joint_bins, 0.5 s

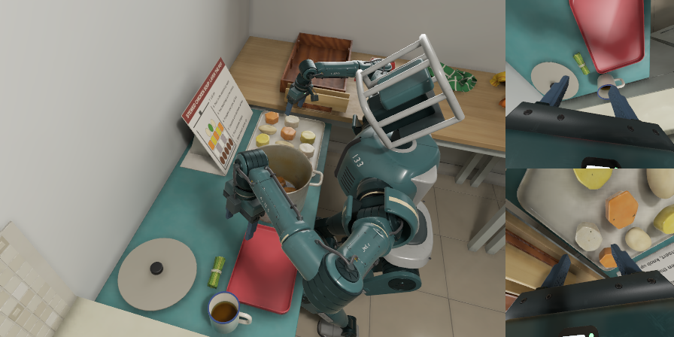R joints 108 92 -103 120 -97 89 -123, 365 -436 96, 16 -9 -98, 49 87 0, 76. L joints 142 58 -121 114 109 -97 103, 396 300 236, 10 15 -98, -81 58 1, 74. Torso joints 261. Base. Camera 252 782 985, 16 -67 -73, -97 -26 3

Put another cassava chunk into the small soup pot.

107 128 115 128 110 97 133 177 128 128 128 128 128 128 128 171 128 128 128 128
